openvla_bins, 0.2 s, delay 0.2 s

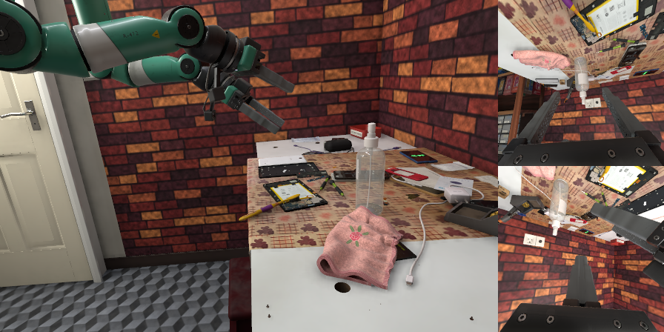R 81 -169 621, 79 25 56, -52 -20 83, 0. L 65 -98 691, 82 58 -2, 24 -30 92, 80. Base. Camera 334, -9 -95 -29

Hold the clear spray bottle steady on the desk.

128 128 128 128 128 128 0 128 128 128 128 128 128 255 147 123 128
